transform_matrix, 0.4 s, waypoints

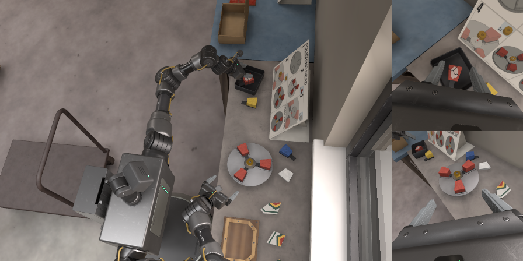R 369 154 191, 36 68 -64, 89 -46 0, 110. L 383 790 116, 55 38 -74, 56 -83 0, 60. Camera 535 -267 1799, -19 37 -91, 97 18 -13
right matrix: 0.291 0.888 0.356 0.369 0.566 -0.460 0.684 0.154 0.771 0.002 -0.637 0.191; gripper: 0.110
left matrix: 0.615 0.564 0.551 0.383 0.419 -0.826 0.378 0.790 0.668 -0.002 -0.744 0.116; gripper: 0.060

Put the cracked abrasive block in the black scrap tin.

right matrix: 0.291 0.888 0.357 0.369 0.566 -0.460 0.684 0.154 0.772 0.003 -0.636 0.191
left matrix: 0.616 0.565 0.549 0.359 0.424 -0.825 0.373 0.774 0.664 0.003 -0.748 0.167; gripper: 0.110
